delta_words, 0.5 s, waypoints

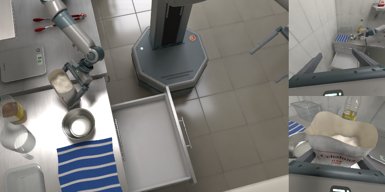R -360 1375 535, -64 61 -48, -60 0 80, 128. L 469 1021 514, -73 48 -49, -58 -4 82, 128. Camera 2319, 2 93 36, 100 -2 0

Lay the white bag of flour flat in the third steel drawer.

R right 0 tipaway 0 close 25 L right 0
